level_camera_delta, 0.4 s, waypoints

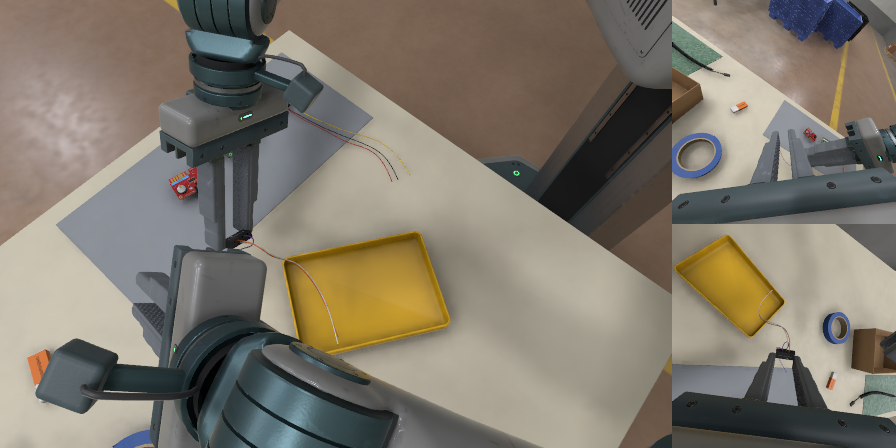R -106 526 255, -9 89 -44, -62 -40 -68, 31. L -147 425 140, -53 69 49, 13 -50 86, 16. Camera 657, 3 89 45, 100 -3 0

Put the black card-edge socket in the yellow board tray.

R553510488514451526469 L500500500
